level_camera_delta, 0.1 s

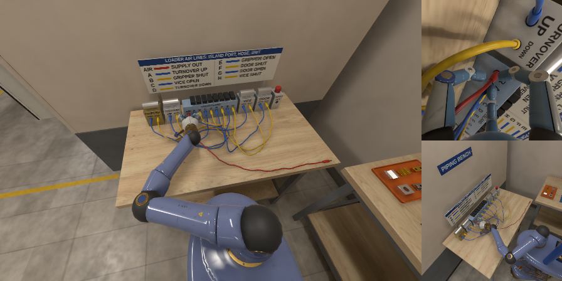R -127 652 680, -18 37 91, -2 -93 38, 24, tips 0 -20 133, 18 10 133, -17 10 132. Base. Head -12 52. Camera 710, 0 79 62, 100 0 0

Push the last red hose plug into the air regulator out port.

R493491485500501501499t500500500i500500500m500500500 B500500500
